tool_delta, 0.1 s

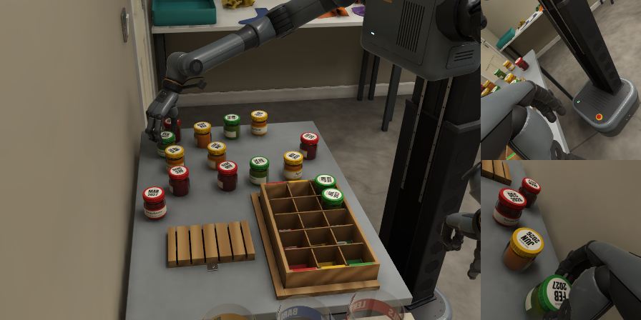R -229 718 1289, 0 100 -1, -61 -1 -79, 49, tips 16 14 124, 26 79 125, 6 79 124, -13 41 66. L 443 665 698, 0 100 0, 13 0 -99, 60, tips 16 -8 124, 27 -85 125, 6 -85 125, -13 -40 67. Camera 793, 0 53 85, 100 0 0

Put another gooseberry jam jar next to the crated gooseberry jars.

R500499500500500500484t502519497i499491499m500492498r500500497 L500500500500500500501t500500500i500500500m500500500r500500500
